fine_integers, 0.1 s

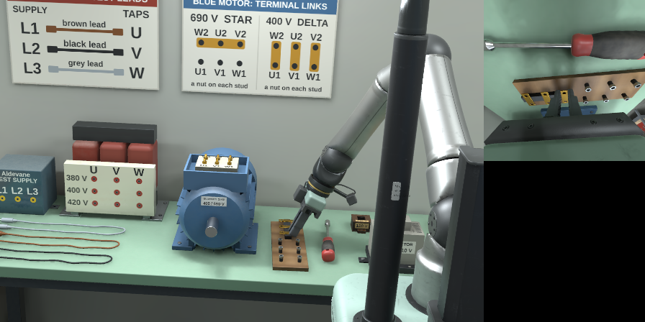R 474 291 31, -2 42 -91, -100 -4 0, 13. Camera -1182 352 800, 94 5 -34, 6 -100 4
47418,29068,3067,-20254,19468,4468,1281

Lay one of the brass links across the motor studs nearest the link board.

47412,29068,5367,-20161,19549,4447,0
